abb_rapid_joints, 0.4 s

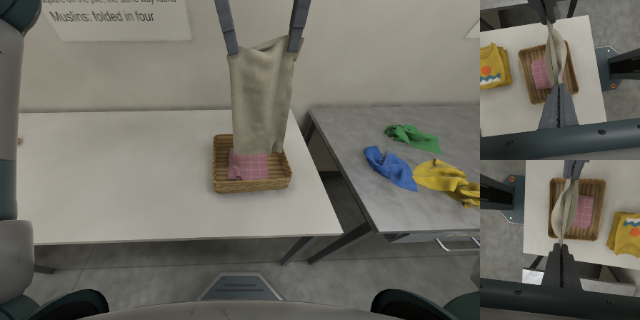R joints 134 22 -109 76 -44 102 -38, 576 -121 464, -11 3 -99, 99 0 -11, 2. L joints 119 18 -82 75 125 -102 -23, 575 16 460, -10 -24 -96, -99 2 10, 2. Torso joints 653. Base. Head 0 49. Camera 134 0 575, 66 0 -75, 0 -100 0
T_ROB_R: MoveAbsJ [134.4,21.5,-109.1,76.0,-44.4,101.8,-37.9], vmax, fine, tool0;
T_ROB_R: g_MoveTo 2.4;
T_ROB_L: MoveAbsJ [118.7,18.0,-81.8,75.3,125.2,-101.7,-22.8], vmax, fine, tool0;
T_ROB_L: g_MoveTo 2.2;
Set_torso [652.8];
Set_base [0.0,0.0,0.0];
Set_head [0.0,48.7];

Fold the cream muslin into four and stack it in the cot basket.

T_ROB_R: MoveAbsJ [134.4,21.6,-109.1,76.0,-44.4,101.9,-37.9], vmax, fine, tool0;
T_ROB_R: g_MoveTo 4.5;
T_ROB_L: MoveAbsJ [118.7,17.9,-81.9,75.2,125.2,-101.8,-22.7], vmax, fine, tool0;
T_ROB_L: g_MoveTo 0.0;
Set_base [0.0,0.2,0.0];
Set_head [0.0,48.6];
